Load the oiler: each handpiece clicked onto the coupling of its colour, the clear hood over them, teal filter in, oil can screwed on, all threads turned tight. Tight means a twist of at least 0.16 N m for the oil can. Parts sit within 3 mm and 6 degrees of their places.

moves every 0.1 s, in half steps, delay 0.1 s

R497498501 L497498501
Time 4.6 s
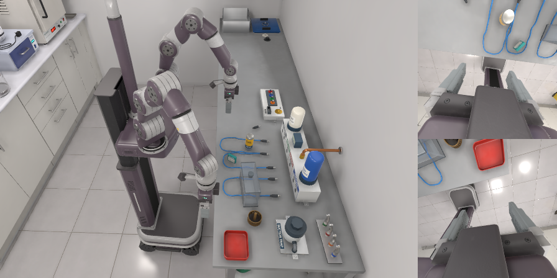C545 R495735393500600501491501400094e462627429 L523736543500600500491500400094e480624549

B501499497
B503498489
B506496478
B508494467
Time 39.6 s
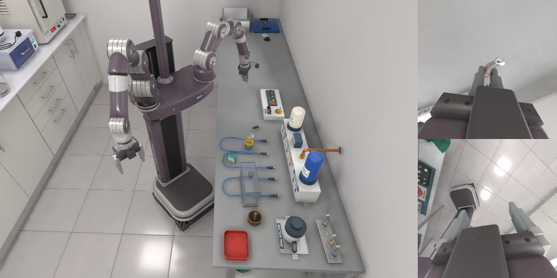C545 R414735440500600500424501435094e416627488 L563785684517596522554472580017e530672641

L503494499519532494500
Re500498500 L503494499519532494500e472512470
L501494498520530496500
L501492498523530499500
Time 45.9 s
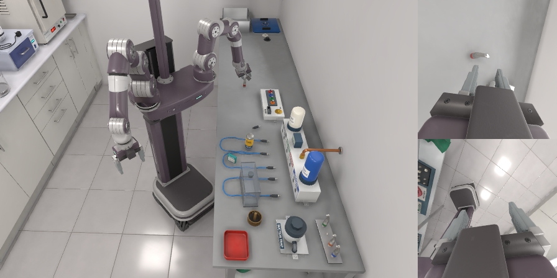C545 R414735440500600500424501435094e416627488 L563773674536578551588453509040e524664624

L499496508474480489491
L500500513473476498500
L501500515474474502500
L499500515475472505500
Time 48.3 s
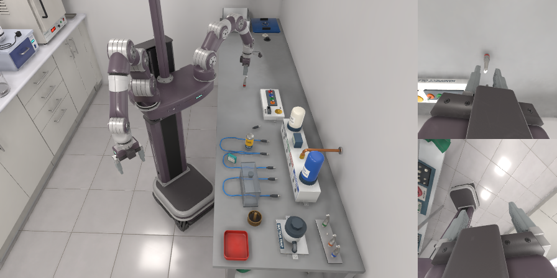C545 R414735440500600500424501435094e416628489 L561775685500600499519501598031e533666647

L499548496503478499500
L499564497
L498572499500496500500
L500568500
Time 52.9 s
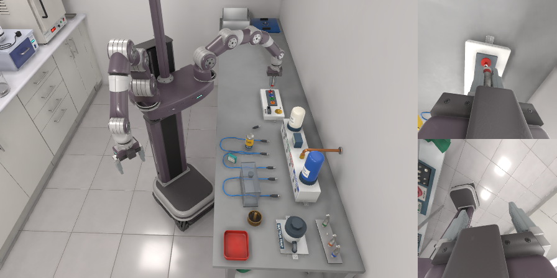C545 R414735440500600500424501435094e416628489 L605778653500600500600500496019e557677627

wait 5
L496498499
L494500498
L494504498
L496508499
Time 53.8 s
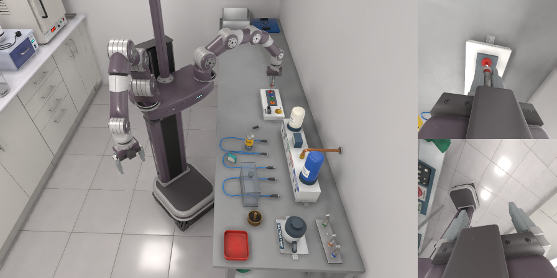C545 R414735440500600500424501435094e416628489 L604778653500600500600500496019e556677627

L498510499
L498508499
L498508499
L498508499
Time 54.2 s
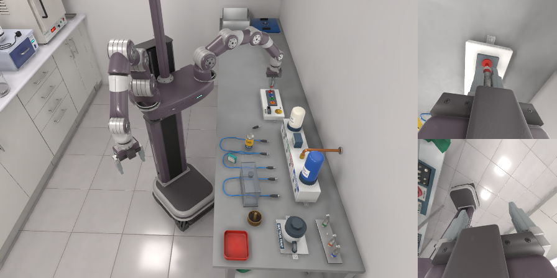C545 R414735440500600500424501435094e416628489 L604780653500600500600500496019e557679627

L498508499
L497508501
L497510501
L498512499
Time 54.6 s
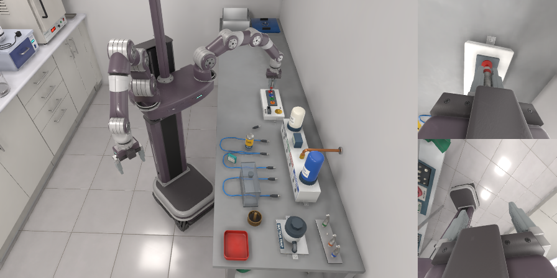C545 R414735440500600500424501435094e416628489 L604782653500600500600500496019e557681628

L498510499
L498508499
L498508499
L498508499
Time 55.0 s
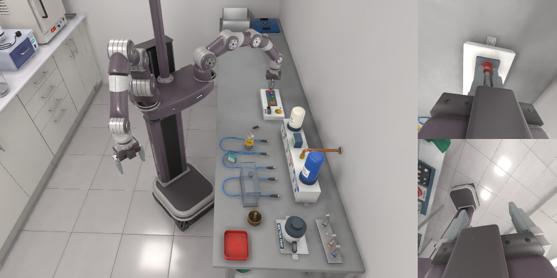C545 R414735440500600500424501435094e416628489 L604785653500600500600500496019e557682628

L498508499
L498508499
L498510499
L498514499
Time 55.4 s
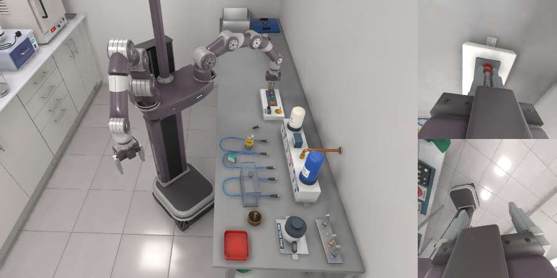C545 R414735440500600500424501435094e416627489 L604786653500600500600500496019e557684628

L498498499
hold
hold
hold
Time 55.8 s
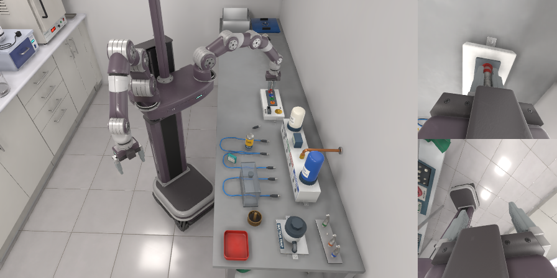C545 R414735440500600500424501435094e416628489 L604786653500600500600500496019e557684628

hold
hold
L498502499
L498506499
L498510499
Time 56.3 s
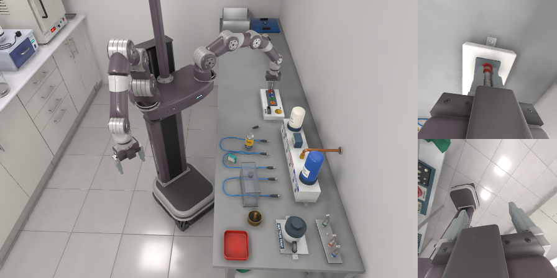C545 R414735440500600500424501435094e416627489 L604786653500600500600500496019e557684628

L498516499
L498520499
L499524497
L499528497
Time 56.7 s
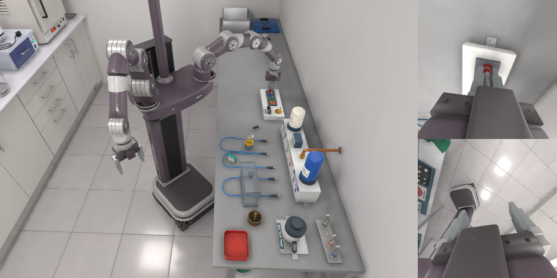C545 R413735440501600500424501435094e416627489 L604787653501600500600499496019e558685628

L499532497
L499538497
L499542497
L506504502500500500500
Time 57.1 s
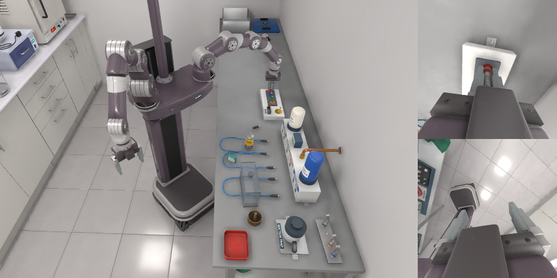C545 R413735439501600501424501435094e416627489 L604787653501600500600499496019e558686628

hold
L506500502
hold
hold
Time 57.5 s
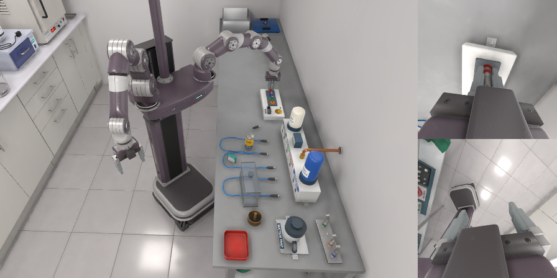C545 R414735440500600500424501435094e416628489 L604787653501600500600499496019e557684628

hold
hold
L506498502
L506496502
L506494502
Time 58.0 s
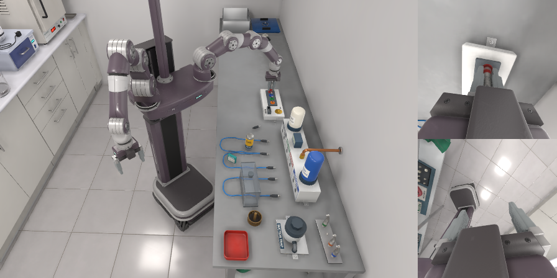C545 R414735440501600500424501435094e416628489 L604787653501600500600499496019e557684628

R500500500 L506490502
hold
hold
hold
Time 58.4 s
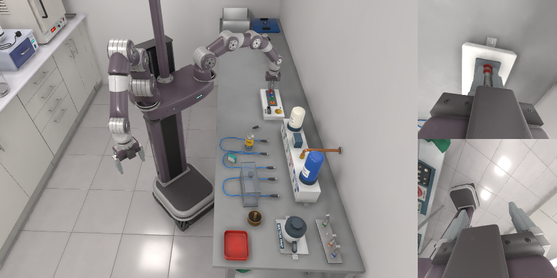C545 R414735440500600500424501435094e416628489 L604787653501600500600499496019e557684628

L498498499
hold
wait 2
L498498499500500500512
hold
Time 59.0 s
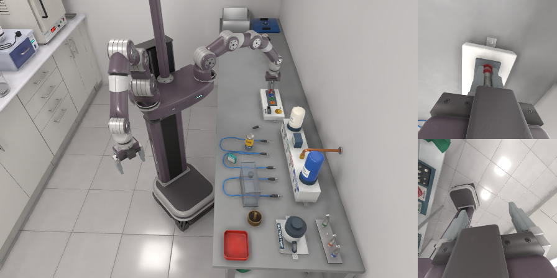C545 R414735440500600500424501435094e416628489 L604787653501600500600499496019e557684628

hold
hold
L500496500
L502476501
L505448504
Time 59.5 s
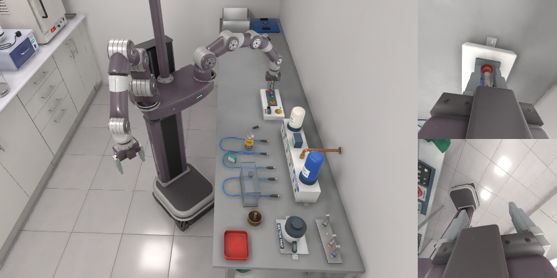C545 R414735440500600500424501435094e416628489 L604787653501600500600499496031e557684628

L503418503
L498398499
L489392490
L475398479
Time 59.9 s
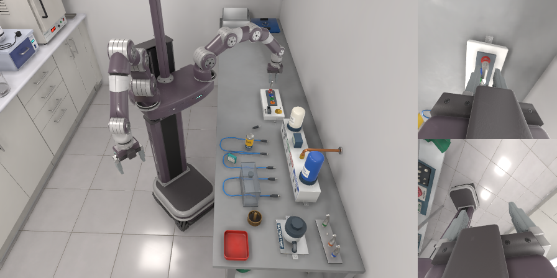C545 R414735440500600500424500435094e416628489 L605769653501600500600499496031e556672627

L453424457
L431452435
L416472422
L413482419
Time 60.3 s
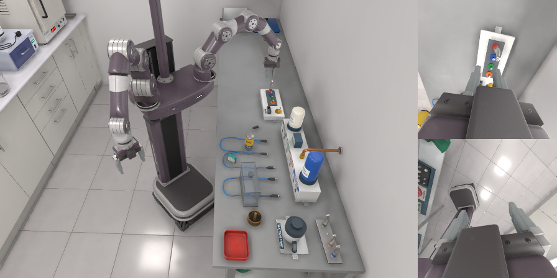C545 R414735440500600500424500435094e416628489 L594756643502600501600498496031e548654621

L413488419499500504500
L415492419
L424496429
L435498441
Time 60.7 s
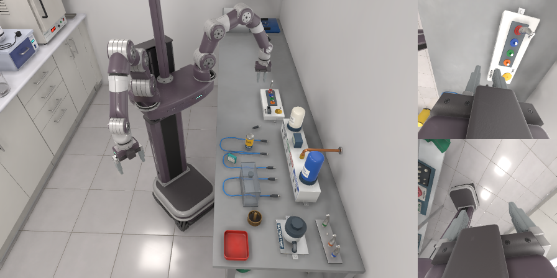C545 R414735440500600500424500435094e416628489 L577753627501600501600499497031e539642611

L451498457
L466500470
L484500484
L494500494
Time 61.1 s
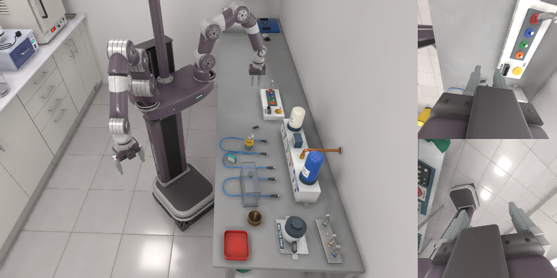C545 R414735440500600500424501435094e416628489 L569753618500600501600500497031e534637606

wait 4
L499500502
hold
hold
hold
B502499498
